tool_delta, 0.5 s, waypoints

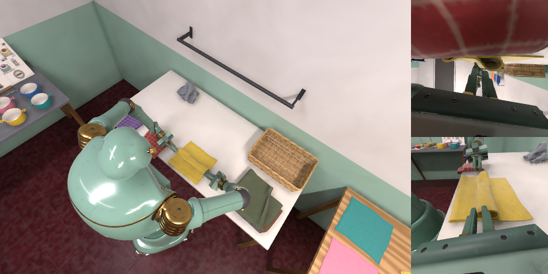R 77 1235 460, -71 37 60, 58 -19 80, 12. L -135 1237 630, 71 38 -59, 68 -17 71, 12. Base. Camera 1288, 5 86 51, 100 -6 0

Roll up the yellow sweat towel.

R505503471500499497500 L495502471499501503500 B500500500
